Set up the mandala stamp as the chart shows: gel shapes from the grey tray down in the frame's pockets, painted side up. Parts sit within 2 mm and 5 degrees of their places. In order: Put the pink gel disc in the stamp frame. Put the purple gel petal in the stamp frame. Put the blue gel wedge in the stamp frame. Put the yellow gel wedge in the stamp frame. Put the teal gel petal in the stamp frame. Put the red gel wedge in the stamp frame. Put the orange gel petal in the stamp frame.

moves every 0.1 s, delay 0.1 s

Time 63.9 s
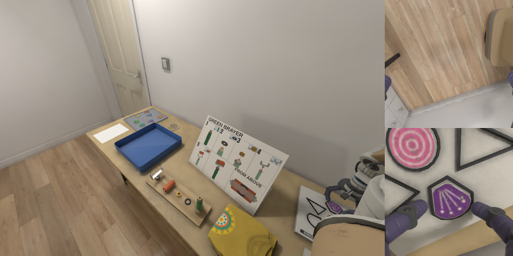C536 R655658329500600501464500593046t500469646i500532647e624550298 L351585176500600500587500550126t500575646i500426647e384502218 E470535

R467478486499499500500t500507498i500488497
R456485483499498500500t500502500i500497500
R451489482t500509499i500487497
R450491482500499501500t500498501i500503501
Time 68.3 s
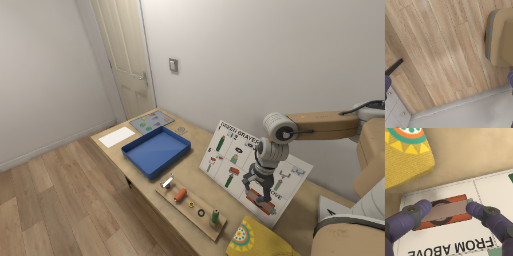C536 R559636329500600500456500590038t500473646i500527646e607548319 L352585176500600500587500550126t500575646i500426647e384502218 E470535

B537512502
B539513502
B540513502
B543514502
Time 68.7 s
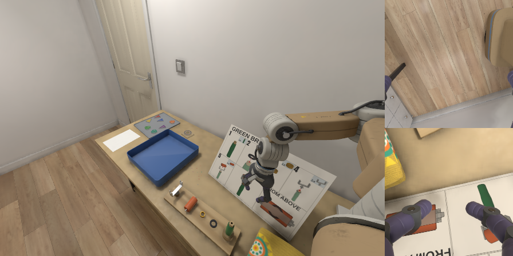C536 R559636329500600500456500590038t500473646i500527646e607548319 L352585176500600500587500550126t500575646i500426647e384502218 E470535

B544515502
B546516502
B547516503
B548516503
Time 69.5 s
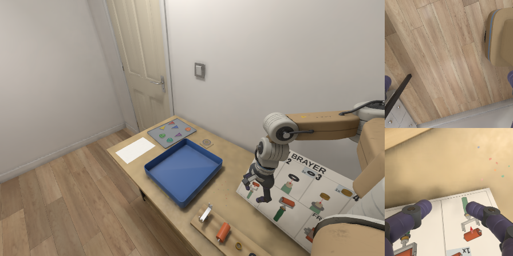C536 R559636329500600500456500590038t500473646i500527646e607548319 L352585176500600500587500550126t500575646i500426647e384502218 E470535

B554518503
B555518503
B555519503
B555518503
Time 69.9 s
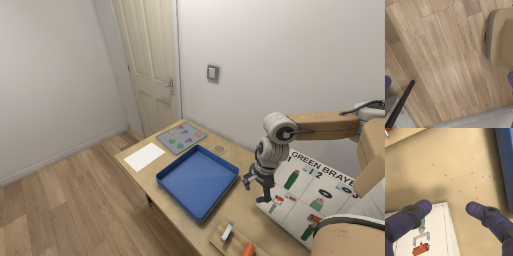C536 R559636329500600500456500590038t500473646i500527646e607548319 L352585176500600500587500550126t500575646i500426647e384502218 E470535

B557519503
B557519503
B555519503
B556519503
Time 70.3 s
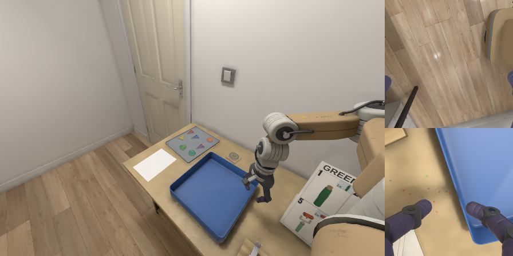C536 R559636329500600500456500590038t500473646i500527646e608548319 L352586176500600500587500550126t500575646i500426647e384502217 E470535

B555518503
B554518503
B554518503
B554518503
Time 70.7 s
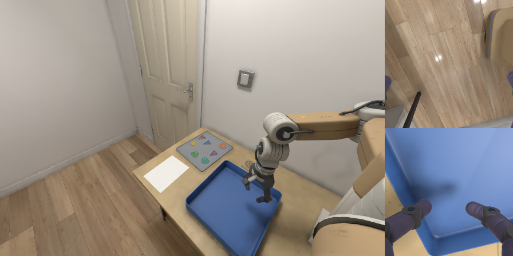C536 R560636329500600500456500590038t500473646i500527646e608547318 L352586176500600500587500550126t500575646i500426647e384502217 E470535

B552517502
B552518502
B549517503
B549517503
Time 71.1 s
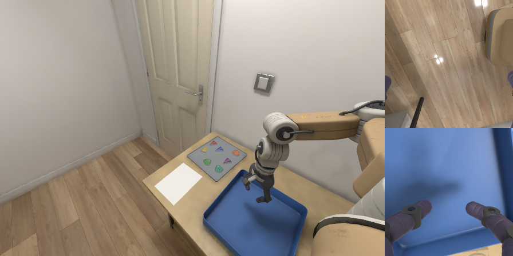C536 R560636329500600500456500590038t500473646i500527646e608547318 L352586176500600500587500550126t500575646i500426647e384502217 E470535

B546515503
B545515502
B544514502
B542514502
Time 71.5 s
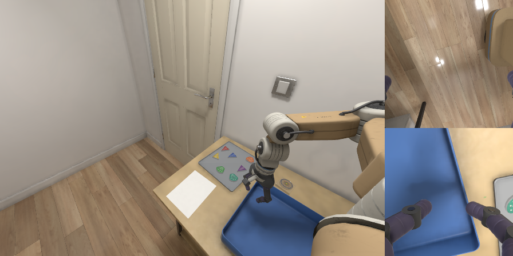C536 R560636329500600500456500590038t500473646i500527646e608548319 L352586176500600500587500550126t500575646i500426647e384502217 E470535

B540514502
B539513502
B536512502
B533511502
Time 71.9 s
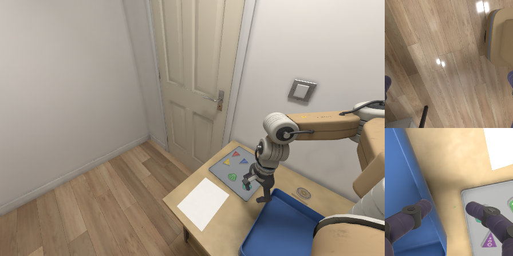C536 R560636329500600500456500590038t500473646i500527646e608548319 L352586176500600500587500550126t500575646i500426647e384502217 E470535

B531510502
B529510502
B527509501
B524508501
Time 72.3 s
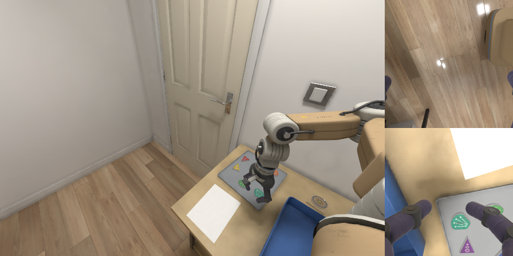C536 R560636329500600500456500590038t500473646i500527646e608547318 L352585176500600500587500550126t500575646i500426647e384502217 E470535

B521507501
B519507501
B516505501
B513504501
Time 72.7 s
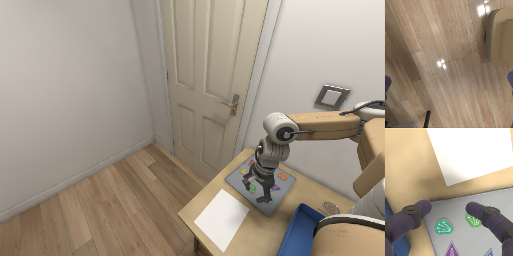C536 R560636329500600500456500590038t500473646i500527646e608547318 L352585176500600500587500550126t500575646i500426647e384502217 E470535

B510503501
B507503500
B504502500
hold
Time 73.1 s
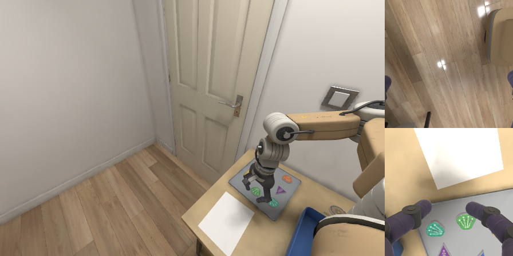C536 R560636329500600500456500590038t500473646i500527646e608547318 L352585176500600500587500550126t500575646i500426647e384502217 E470535

hold
hold
hold
hold
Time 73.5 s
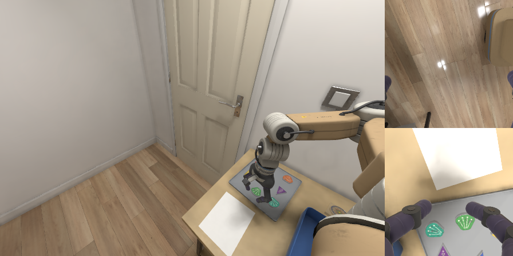C536 R560636329500600500456500590038t500473646i500527646e608548319 L352585176500600500587500550126t500575646i500426647e384502218 E470535

R507502507
R514505515500501500500
R524509525
R530512532500502500500
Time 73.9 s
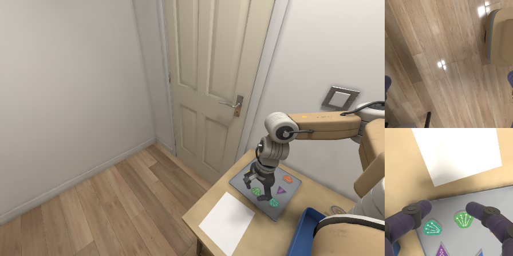C536 R562637332500600500457500590038t500473646i500527646e609548318 L352586176500600500587500550126t500575646i500426647e384502218 E470535

R535515538
R535515540501502500500
R536515540
R535515539501501500500
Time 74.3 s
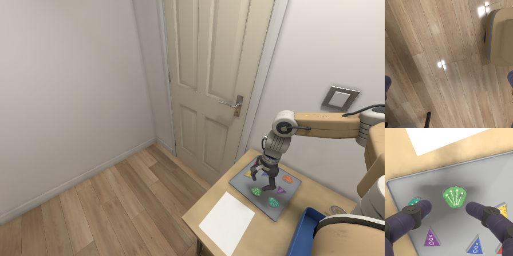C536 R575643347499600499459501591038t500473646i500527646e610549316 L352585176500600500587500550126t500575646i500426647e384502218 E470535

R535515539501501499500
R535515540501502499500
R534517538
R533519536501502499500
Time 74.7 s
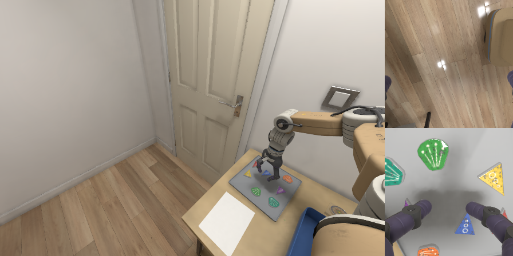C536 R589650363499600499461501592038t500473646i500527646e605552320 L352585176500600500587500550126t500575646i500426647e384502217 E470535

R525519528e459521519
R516516519
R508509510502500499500
R502503503
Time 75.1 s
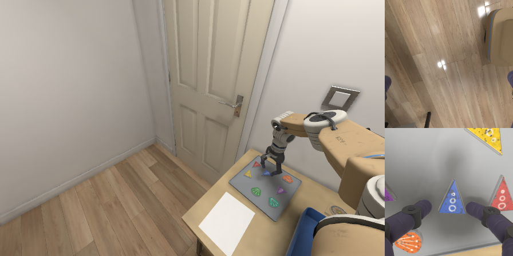C536 R600658375500600499462501593038t500473646i500527646e589561328 L352585176500600500587500550126t500575646i500426647e384502217 E470535

hold
hold
hold
hold
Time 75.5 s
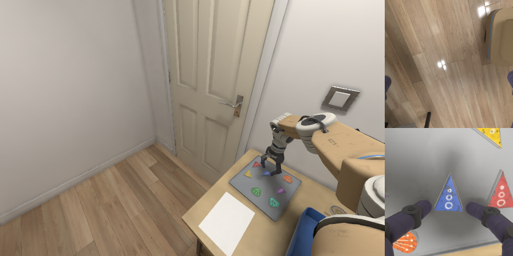C536 R601659376500600500462500593038t500473646i500527646e588562328 L352585176500600500587500550126t500575646i500426647e384502217 E470535

R499498499
R498498499
hold
R499498498
hold
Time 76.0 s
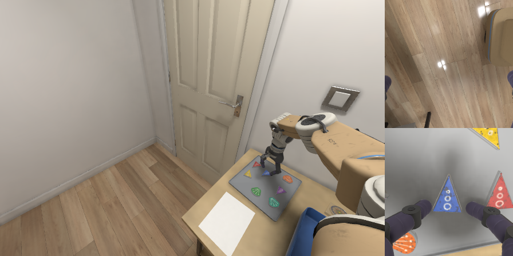C536 R600659376500600500462500593038t500473646i500527646e588562328 L352585176500600500587500550126t500575646i500426647e384502217 E470535

hold
R501504498
R502510498500501501500
R502513498
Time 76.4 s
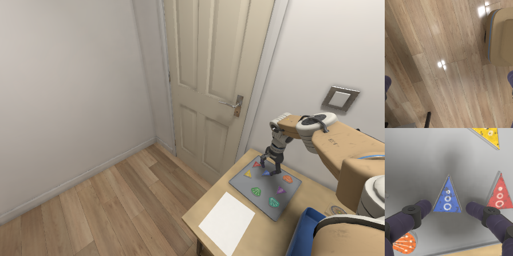C536 R600659376500600500463500593038t500473646i500527646e588562328 L352585176500600500587500550126t500575646i500426647e384502217 E470535

R501511499
R500508499
R499505498
R500502498
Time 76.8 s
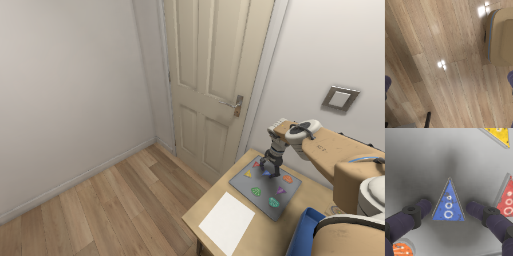C536 R601665376499600500463500593038t500473646i500527646e583569328 L352585176500600500587500550126t500575646i500426647e384502217 E470535

hold
hold
Rt500505500i500496500
hold
Rt500505500
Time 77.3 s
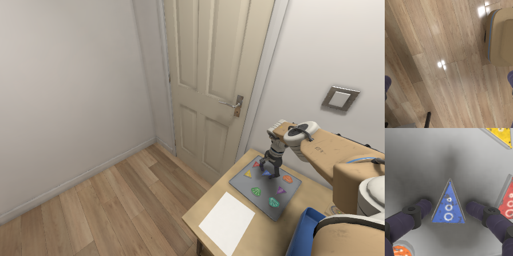C536 R601665376500600500463500593037t500473646i500527646e583569328 L352586176500600500587500550126t500575646i500426647e384502217 E470535

Rt500506500i500496500
Ri500496501
Rt500506499i500496500
Rt500506499i500495500
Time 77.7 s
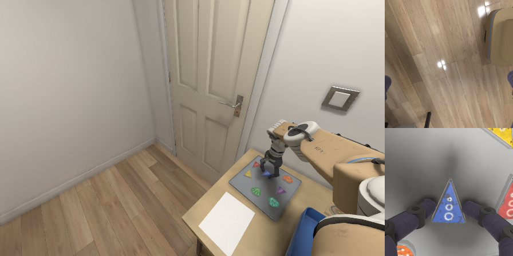C536 R601665376500600500463500593028t500478647i500522647e583569328 L352586176500600500587500550126t500575646i500426647e384502218 E470535

Rt500503499i500497499
Rt500506498i500492498
Rt500509497i500488496
Rt500510496i500486495
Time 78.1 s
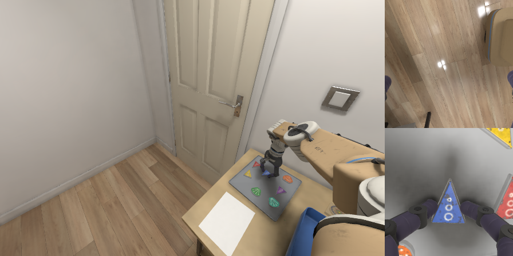C536 R601665376500600500463500593024t500480646i500520647e583569328 L352585176500600500587500550126t500575646i500426647e384502217 E470535

R500499498t500509497
hold
hold
R500492498t500507498i500489496
R500484497500499500500t500504499i500492498
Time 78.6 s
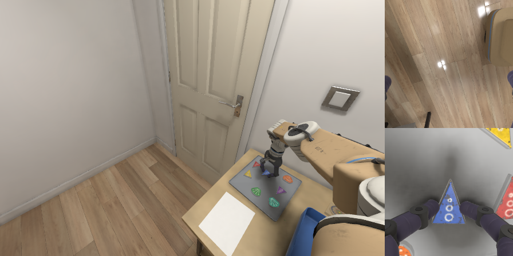C536 R601665376500600500463500593022t500481646i500520646e583569328 L352585176500600500587500550126t500575646i500426647e384502217 E470535

R497471495500494500500t500503499i500494498
R492462489499488500500
R482461478499483500500t500505498
R473467467500479500500t500506498i500492498
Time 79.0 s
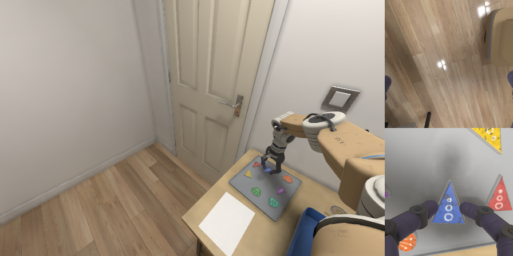C536 R599655374500600500456500590023t500480646i500520646e593558326 L352585176500600500587500550126t500575646i500426647e384502217 E470535

R467472460500477500500t500507498i500491497
R465476458499476500500t500507498i500489497
R464478457499476501500t500508497i500488496
R465480458499477501500t500509497i500486495
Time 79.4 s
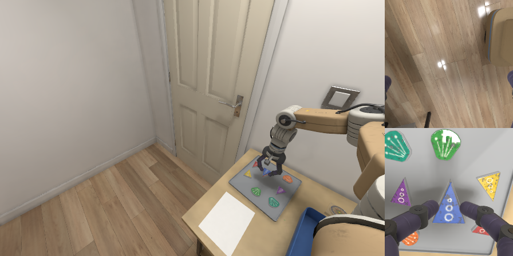C536 R587644360501600501430500572022t500481646i500520646e608549318 L352585176500600500587500550126t500575646i500426647e384502218 E470535

R464479457498477501500
R465480458498477500500i500487496
R465480458498477500500
R466481460498477500500e492494509
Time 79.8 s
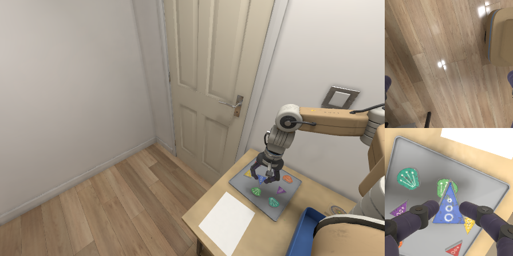C536 R573636344501600501411500545022t500481646i500519646e612547314 L352585176500600500587500550126t500575646i500426647e384502218 E470535

R472484466498480500500e489492512
R479488474498484500500e489491511
R489494485
R496497493499497500500t500507498i500489496
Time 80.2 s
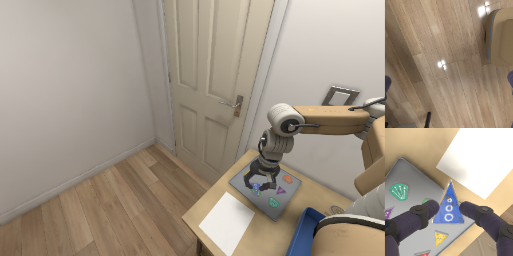C536 R561629331501600501402501518022t500481646i500519646e609545318 L352586176500600500587500550126t500575646i500426647e384502218 E470535

Rt500504499i500493498
R501499499t500503499i500494498
hold
B498499500
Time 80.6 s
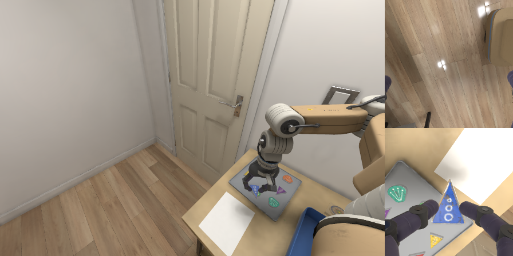C536 R560629329501600500401501516023t500480646i500519646e608544318 L352585176500600500587500550126t500575646i500426647e384502218 E470535

B494498500
B489497499
R502499498500500501500 B484495498
B479494498
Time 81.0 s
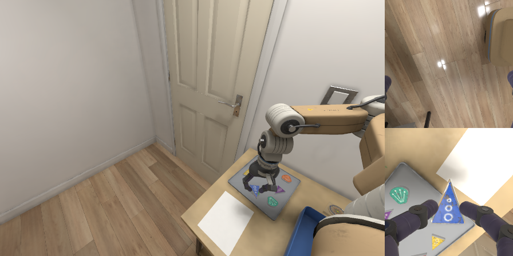C536 R560629329501600500401501516023t500480646i500519646e609544318 L352586176500600500587500550126t500575646i500426647e384502217 E470535

B475492498
B470491498
R500499500 B466489497
B461488497
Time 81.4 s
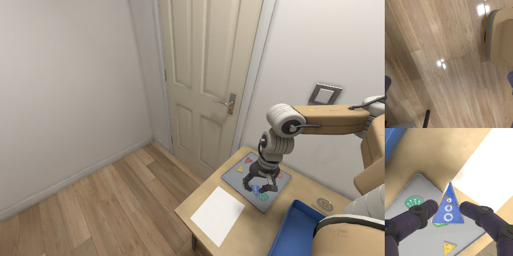C536 R560629329500600500401500516023t500480646i500519646e609544317 L352586176500600500587500550126t500575646i500426647e384502217 E470535

B457487497
B453486496
B449485496
B446484496
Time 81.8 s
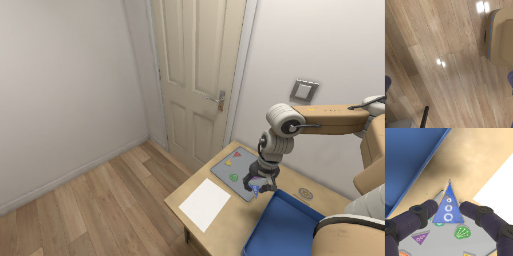C536 R560629329500600500401500516023t500480646i500519646e609544318 L352586176500600500587500550126t500575646i500426647e384502217 E470535

B442482495
B439481495
B437481495
B434480495
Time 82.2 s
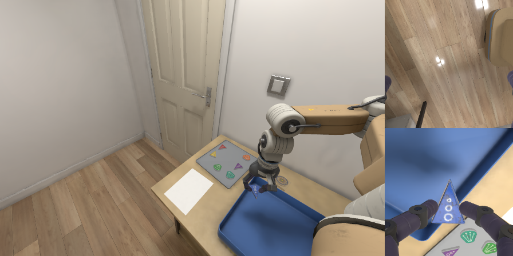C536 R560629329500600500401500516023t500480646i500519646e609544318 L352586176500600500587500550126t500575646i500426647e384502217 E470535

B431479494
B430479494
B428479494
B426478494
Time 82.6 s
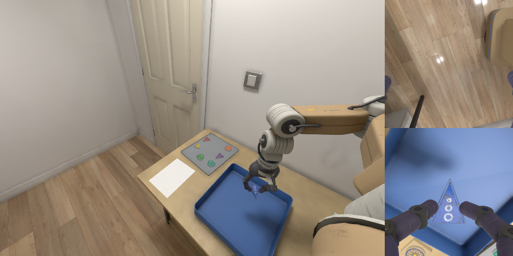C536 R560629329500600500401500516023t500480646i500519646e608544318 L352585176500600500587500550126t500575646i500426647e384502217 E470535

B426477494
B426477494
B424477494
B425477494
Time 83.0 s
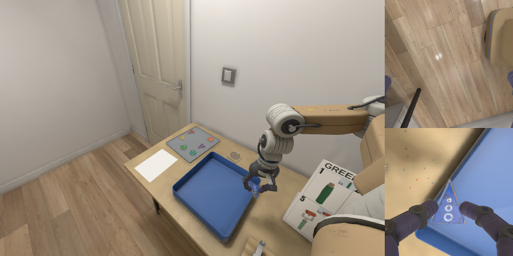C536 R560629329500600500401500516023t500480646i500519646e608544318 L352586176500600500587500550126t500575646i500426647e384502217 E470535

B425477494
B424477494
B425478494
B427478495
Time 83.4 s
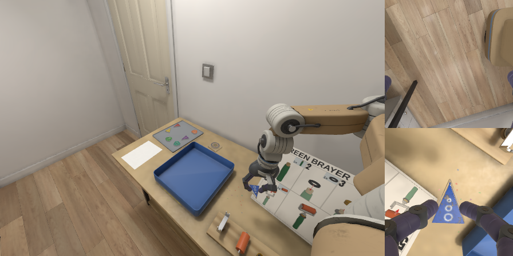C536 R560629329500600500401500516023t500480646i500519646e608544318 L352585176500600500587500550126t500575646i500426647e384502217 E470535

B429478495
B430479494
B431480494
B434480495
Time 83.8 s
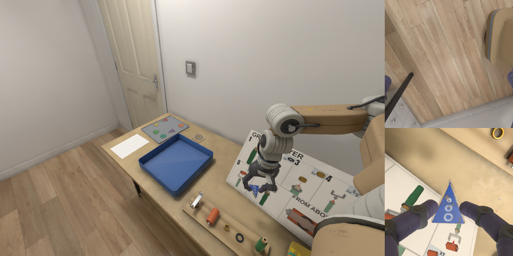C536 R560629329500600500401500516023t500480646i500519646e608544318 L352586176500600500587500550126t500575646i500426647e384502218 E470535

B436480495
B439481495
B442483495
B444483496
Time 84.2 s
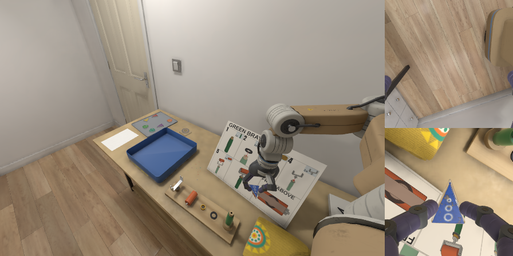C536 R560629329500600500401500516023t500480646i500519646e608544319 L352585176500600500587500550126t500575646i500426647e384502218 E470535

B449484496
B452485496
B457487496
B459488497
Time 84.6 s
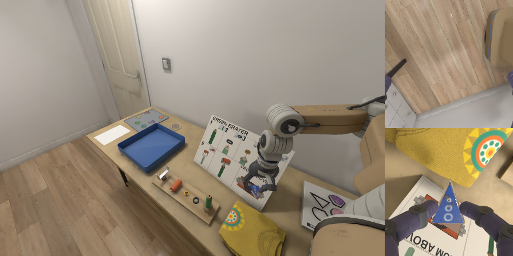C536 R560629329500600500401500516023t500480646i500519646e608544319 L351585176500600500587500550126t500575646i500426647e383502218 E470535

B465490497
B468490498
B474492498
B478493498
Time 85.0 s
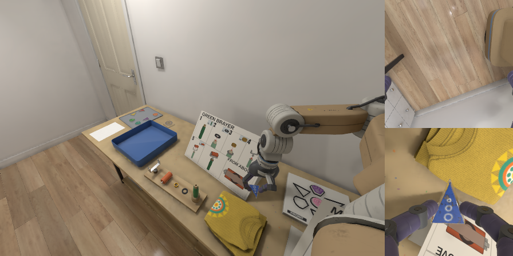C536 R560629329500600500401500516023t500480646i500519646e608544319 L351586176500600500587500550126t500575646i500426647e384502218 E470535

B482495498
B487496499
B493498500
hold
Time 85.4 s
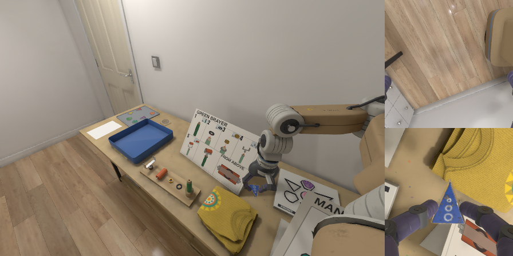C536 R560629329500600500401500516023t500480646i500519646e608544319 L351585176500600500587500550126t500575646i500426647e384502218 E470535

hold
hold
hold
R502499499
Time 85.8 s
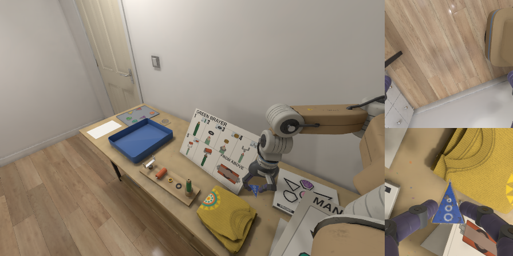C536 R560629329500600500401500516023t500480646i500519646e608544318 L352586176500600500587500550126t500575646i500426647e384502218 E470535

R508503504
R516508511
R527514519
R536518524
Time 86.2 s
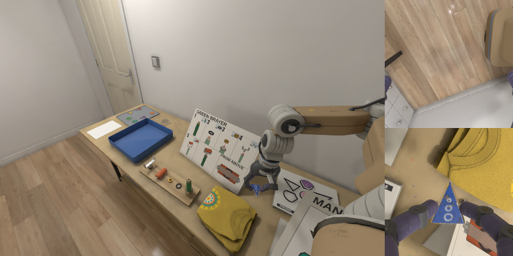C536 R563631331500600500401500516023t500480646i500519646e610545317 L352586176500600500587500550126t500575646i500426647e384502218 E470535

R542520526t500505498
R545521525501498500500t500506498i500493498
R548520522501491500500t500507498i500491497
R550517517501482500500t500507498i500490497
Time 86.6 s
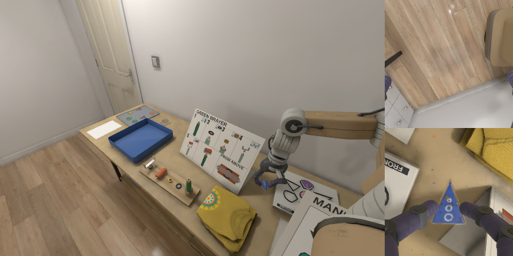C536 R579639342500600499401500515023t500480646i500520646e615547311 L352585176500600500587500550126t500575646i500426647e384502217 E470535

R553514511501472500500t500508497i500488496
R555512505501466500500t500509497i500487496
R557510500501462500500
R556509497501462500500
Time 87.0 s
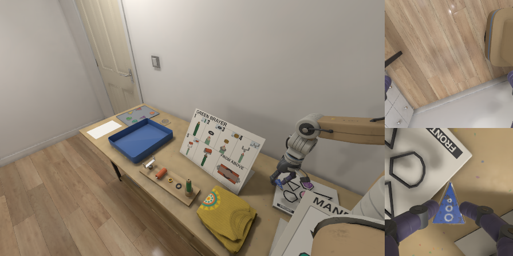C536 R600646347499600499402499480022t500481646i500519646e619548306 L352585176500600500587500550126t500575646i500426647e384502217 E470535

R556508495501461500500
R555507493501462499500
R555506491501462499500
R555506490501462500500
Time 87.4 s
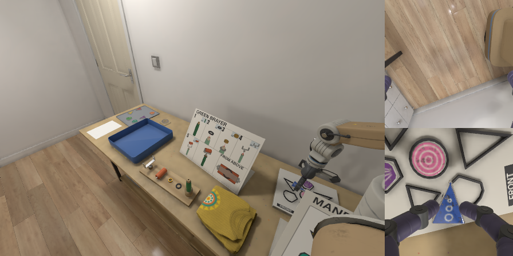C536 R623650346499600499426499433022t500481646i500519646e622548302 L352585176500600500587500550126t500575646i500426647e384502218 E470535

R554508490501462500500
R549510491501463499500
R537513493501468499500
R524515495501474499500
